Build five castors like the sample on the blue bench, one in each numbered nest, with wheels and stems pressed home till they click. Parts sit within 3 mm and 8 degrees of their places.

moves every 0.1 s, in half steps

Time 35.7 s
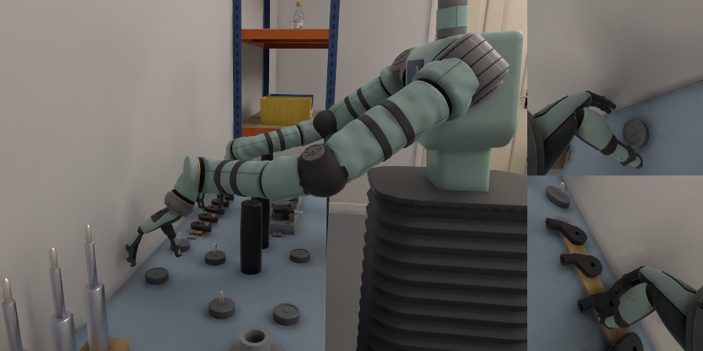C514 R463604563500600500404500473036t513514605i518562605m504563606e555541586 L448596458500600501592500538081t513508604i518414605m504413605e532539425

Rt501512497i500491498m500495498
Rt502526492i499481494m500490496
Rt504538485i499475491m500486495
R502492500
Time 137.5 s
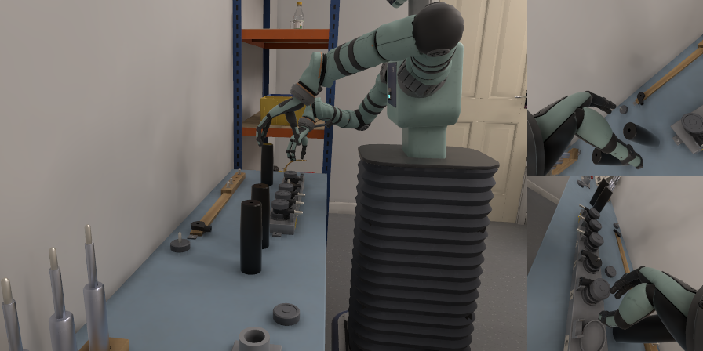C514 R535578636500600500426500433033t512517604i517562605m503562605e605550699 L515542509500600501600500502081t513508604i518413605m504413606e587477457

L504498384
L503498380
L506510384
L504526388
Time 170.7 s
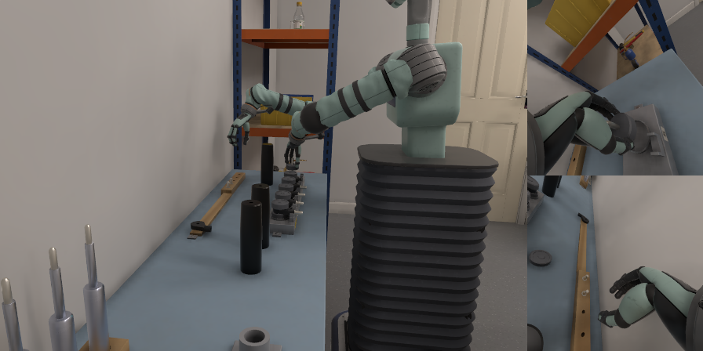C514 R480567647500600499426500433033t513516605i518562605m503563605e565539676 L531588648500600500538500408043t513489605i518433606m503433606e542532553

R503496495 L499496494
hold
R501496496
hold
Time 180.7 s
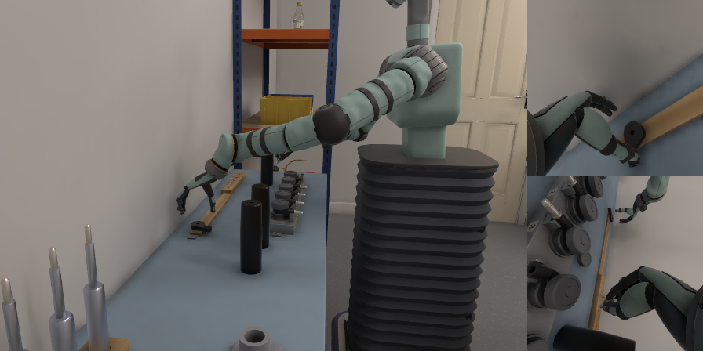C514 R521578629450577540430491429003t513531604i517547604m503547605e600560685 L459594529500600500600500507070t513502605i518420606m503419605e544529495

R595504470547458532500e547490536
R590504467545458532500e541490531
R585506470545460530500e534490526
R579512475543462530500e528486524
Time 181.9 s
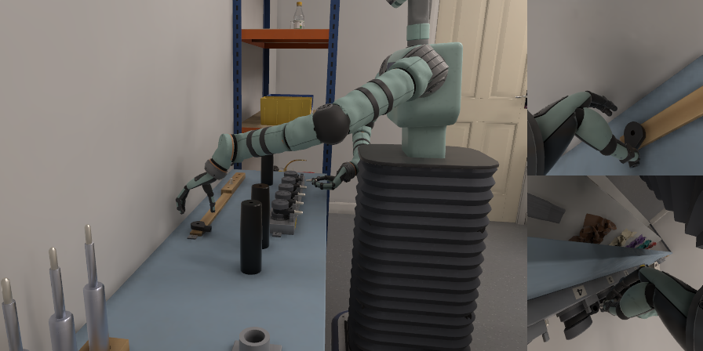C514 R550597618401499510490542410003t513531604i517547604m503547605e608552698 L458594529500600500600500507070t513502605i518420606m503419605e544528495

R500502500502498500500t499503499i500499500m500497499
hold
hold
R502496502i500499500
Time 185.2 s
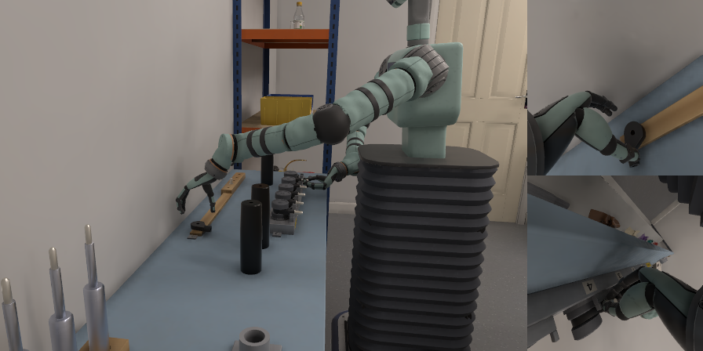C514 R542597620401499510491542410005t514530604i518548605m503548606e603551698 L458594529500600500600500507070t513502605i518420606m503419605e544529495

Rt500498500i500503500m500503500
Rt500497500i500504500m500503500
Rt500493500i500508500m500508500
Rt499494500i500506500
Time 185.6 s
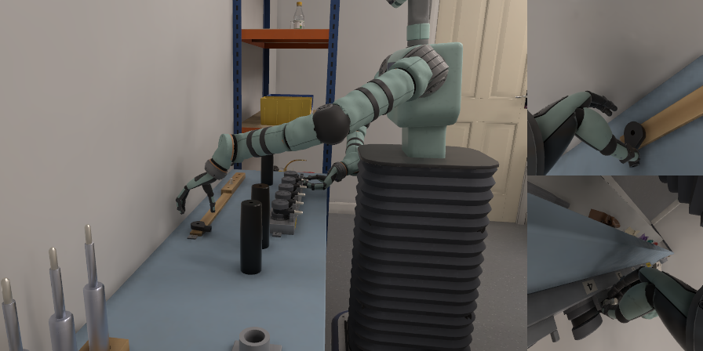C514 R542597620401499510491542410016t513525604i518554605m503554606e603551698 L458594529500600500600500507070t513502605i518420606m503419605e544529495

hold
Rm500501500
hold
hold
R508498499
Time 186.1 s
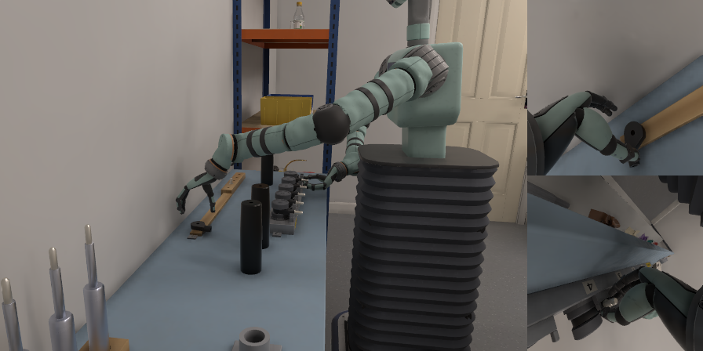C514 R542597620401499510491542410021t513523604i518556605m503557605e603551698 L458594529500600500600500507070t513502605i518420606m503419605e544529495

R518496497
R524494497
R522494495
R515494494
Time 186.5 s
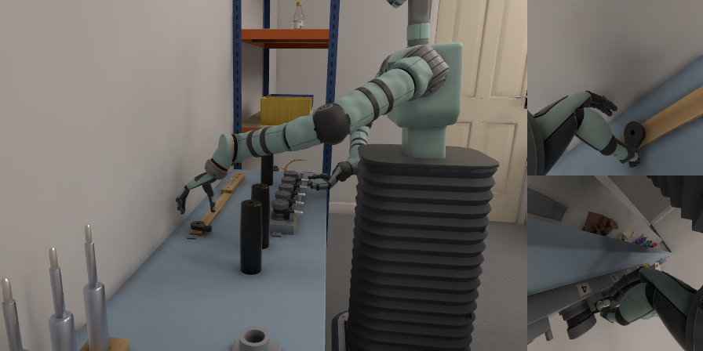C514 R546597619401499510491542410021t513523604i518556605m503556605e606551698 L459594529500600500600500507070t513502605i518420606m503419605e544529495

hold
hold
hold
Rt500505500i500496500m500494500
hold
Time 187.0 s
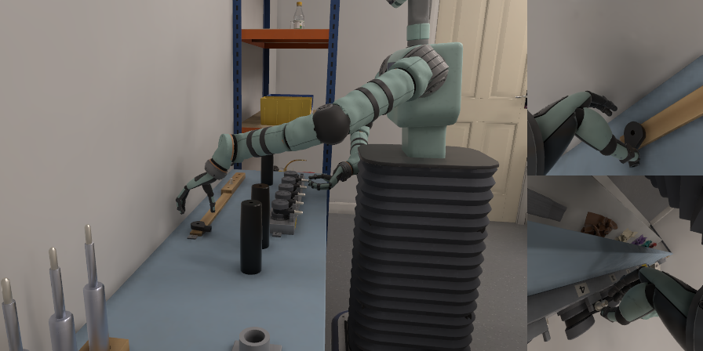C514 R547596619401499510491542410017t513525604i518554605m503554606e606552698 L458594529500600500600500507070t513502605i518420606m503419605e544529495

Rt500505500i500496500m500494500
Rt500505500i500496500m500494500
Rt500504500i500496500m500494500
Rt500504500i500495500m500494499
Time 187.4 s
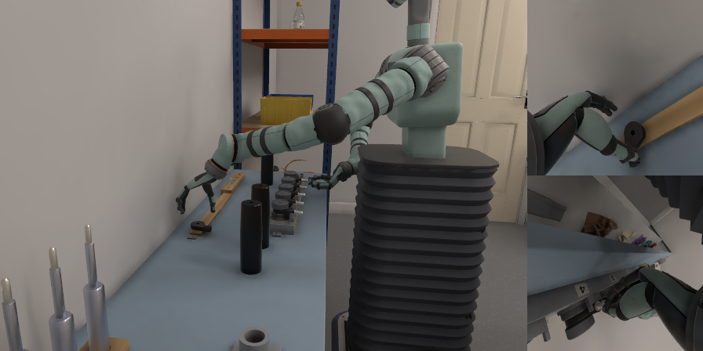C514 R547596619401499510491542410005t513530605i518549605m503546606e606552698 L458594529500600500600500507070t513502605i518420606m503419605e544529495

Rt500505500i500495500m501494499
Rt500505500i500495500
R496498501t500505500i500495500m500498500
R488498502t500505499i500496499m500499500e484498498
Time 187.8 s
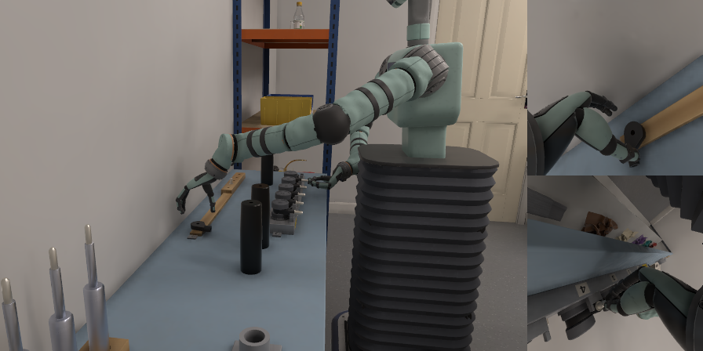C514 R546597619400499510491542410000t513535605i518544606m503542605e606552698 L459594529500600500600500507070t513502605i518420606m503419605e544529495

R484498502t502517493i499488495m500494497
R480498503t504530483i498480489m501490494
R482498504t506536476i497475485m501486492
R490498503t507533478
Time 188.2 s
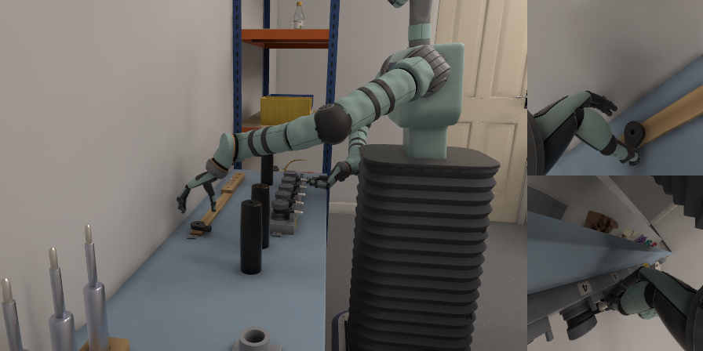C514 R545597619400499510491542410000t511540603i518542605m503539604e604551698 L459593529500600500600500507070t513502605i518420606m503419605e544529495

R502498502
R514498502
R518496501
R514494500
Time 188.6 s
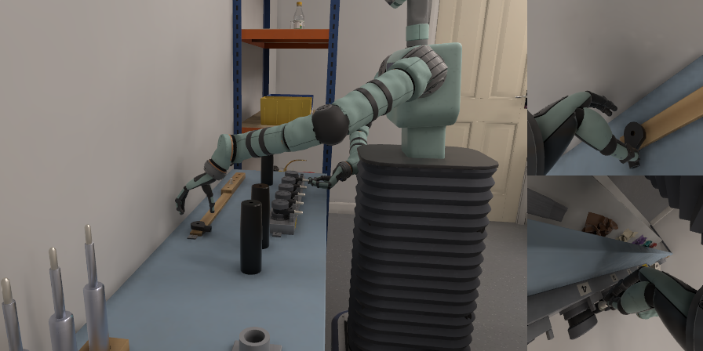C514 R547597619400500510491542410000t512542602i518540604m504539604e606551698 L458594529500600500600500507070t513502605i518420606m503419605e544529495

hold
Rt506528480i497480487m501490493
R502498500
Rt506529479
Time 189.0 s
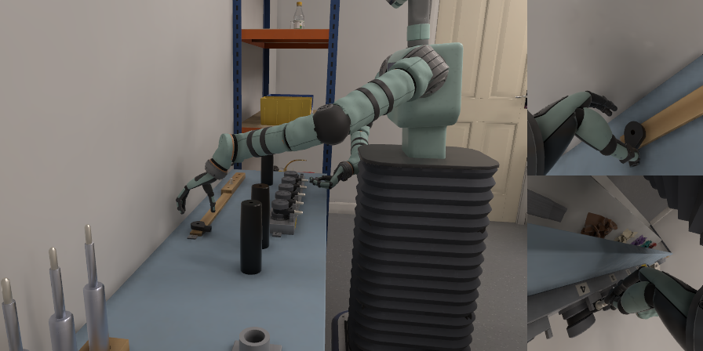C514 R547596619401499510491542410000t512543602i518539604m503539604e606551698 L459594529500600500600500507070t513502605i518420606m503419605e544529495

R502498500t506528481i497481488m501490494
R510496499498502500500t503513493i499494497m500503500
R516494498496504499500t501478505i501521504m499527504
R519486493487510492500t500454503i500542502m499542502 L504496499500504500500
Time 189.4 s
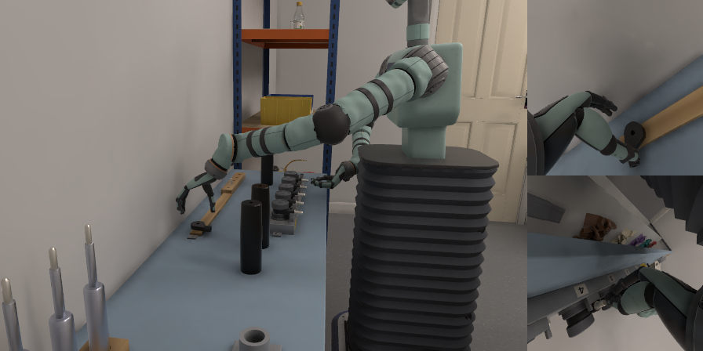C514 R549596619401501513489540409004t512536604i519550607m503554607e608552698 L458594529500600500600500507070t513502605i518420606m503419605e544529495

R521476489478520485500t500453503i500540500 L502496500500510500500
R512466488467532480500t501466498i498528497m501520498 L502496500500514500500
R502460488458538474500m501511498e532530471 L504496499500516500500
R494458489456540472500i499504499m501506499e526530466 L504498499500516500500
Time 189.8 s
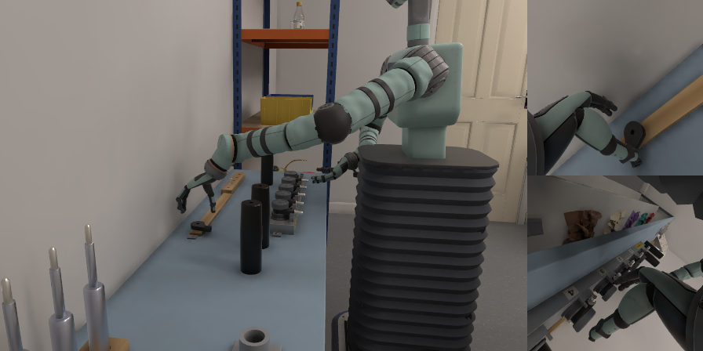C514 R551589617409525533471518406079t513494604i518586605m503584606e615557694 L459594529500600500600500496070t513502605i518420606m503419605e544528494

R486460490458540472500e524534458 L502498500500514500500
R475466493456542472500e519538449 L502496500
R465470495454544472500e512540440
R457474496453544470500
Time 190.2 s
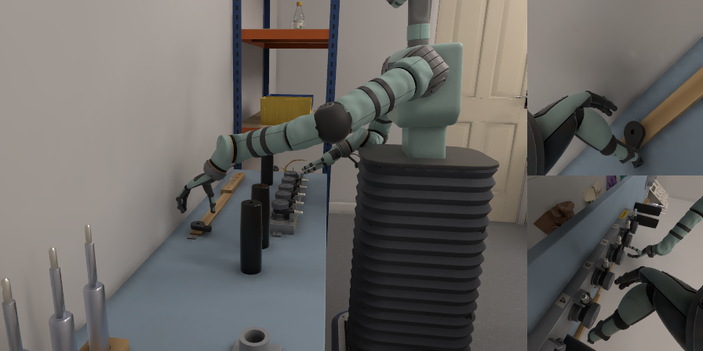C514 R545584616432558545443497418080t513492604i518587605m503586605e619565683 L459594529500600500600500491070t513502605i518420606m503419605e544528493

R451476499453544470500
R449476499451544470500
R450476501451542470500
R450478503453542470500e463516420
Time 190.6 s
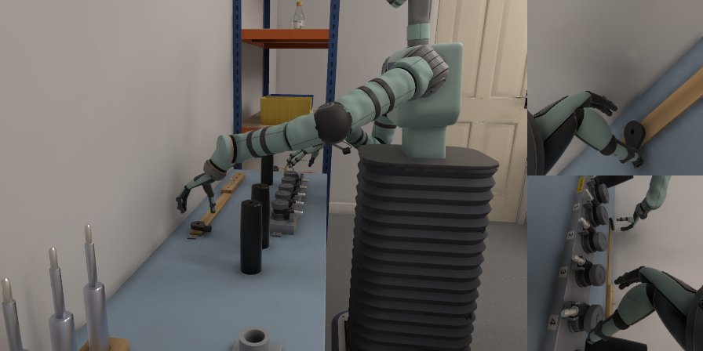C514 R535580616464586535418488445080t513492604i518587605m503586605e618573664 L459594529500600500600500491070t513502605i518420606m503419605e544528493

R452478503453544470500e439504442
R452480503456542472500e430494465
R459482508458538474500e435488485
R479482523464530477500e457488510
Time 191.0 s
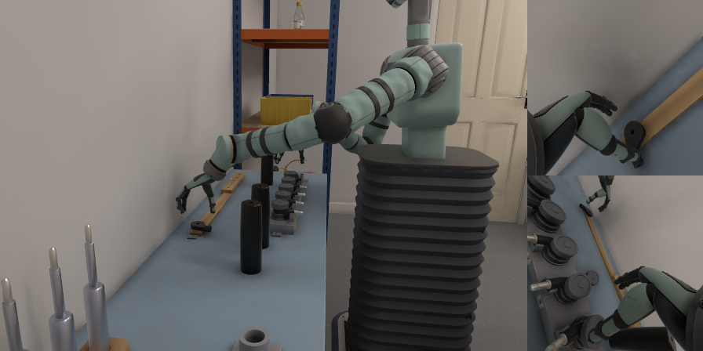C514 R526577616492599511403495476080t513492604i518587605m503587605e604572655 L459594529500600500600500491070t513502605i518420606m503419605e544528493

R502486542471518482500e483490535
R533490564482504490500e524496557
R562494582493492495500e561496572
R576498594498486498500e582490581
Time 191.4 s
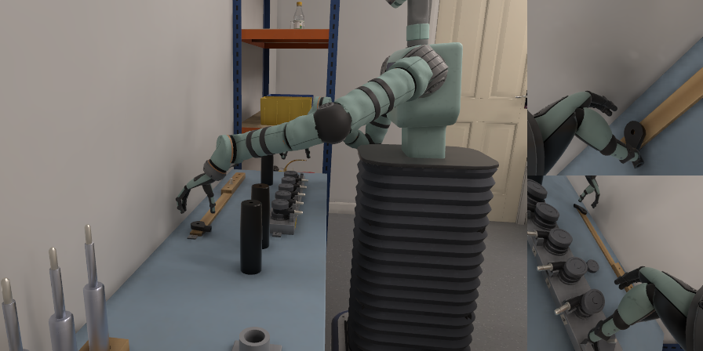C514 R534576631500600499403500477080t513492604i518587605m503587605e609571666 L459594529500600500600500491070t513502605i518420606m503419605e545527493

R580500598500482500500
R582500597502482500500
R582498595502482500500e609458573
R582500595502480500500e613448559
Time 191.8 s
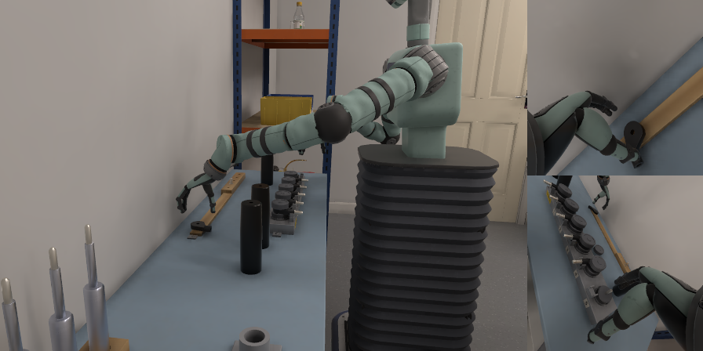C514 R552576652499600499407499464080t513492604i518587605m503587605e632564684 L459594529500600500600500491070t513502605i518420606m503419605e545528493

R582500595502480500500e616442546
R582502595500482500500e611438529
R580504596500482498500e603438516
R578504594502482500500e587442504
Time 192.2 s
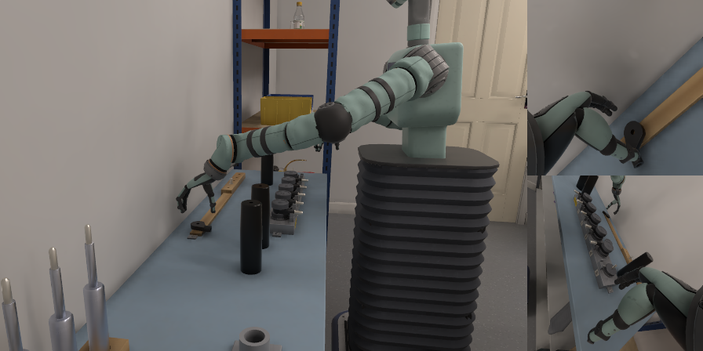C514 R569576673500600499413499451080t513492604i518587605m503587605e657551691 L459594529500600500600500491070t513502605i518420606m503419605e544528493

R575508590502482500500e574450496
R573510587502484500500e560458494
R568508579502486500500e546462496
R553506559502488498500e528474498
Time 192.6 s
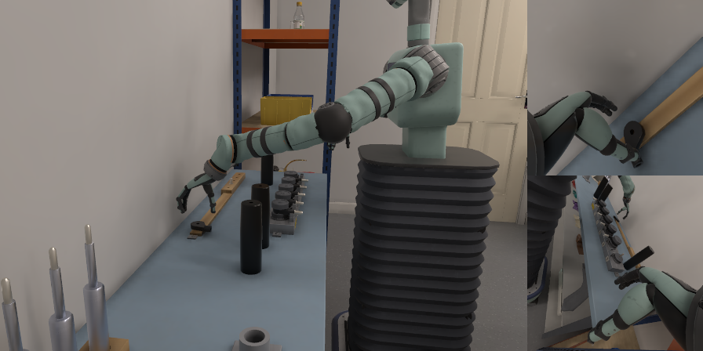C514 R584578691499600499419498441080t513492604i518587605m503587605e671541690 L459594529500600500600500491070t513502605i518420606m503419605e544528493

R534504540502492498500
R517502520
hold
R502498500502500500500
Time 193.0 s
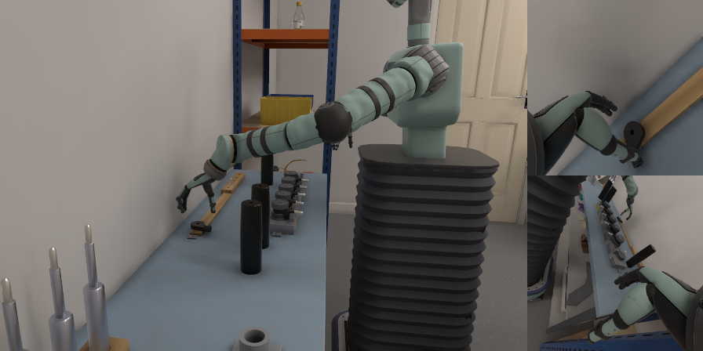C514 R587579695500600499421499439080t513492604i518587605m503587605e673539690 L459594529500600500600500491070t513502605i518420606m503419605e544527493

hold
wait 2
L502498498
L501498496
hold
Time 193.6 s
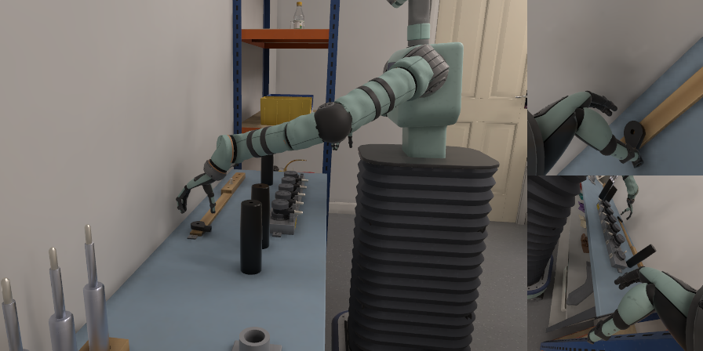C514 R587579695500600499421500439080t513492604i518587605m503587605e673539690 L459594528500600500600500491070t513502605i518420606m503419605e544528493

hold
hold
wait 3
L502510502500502500500t500495500i500505500m500505500
L500524502t500489500i500510500m500511500
